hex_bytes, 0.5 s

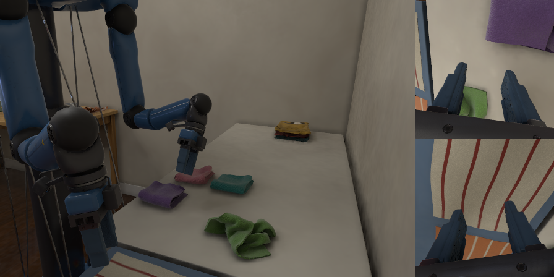R -178 345 455, 18 98 -8, -5 9 99, 50. L -65 361 878, -20 88 -44, 39 48 78, 45. Base. Camera 1287, 1 28 96, 100 -2 0

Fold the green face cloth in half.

80080080080080080078F80080080080080080084D87E7AB7E0
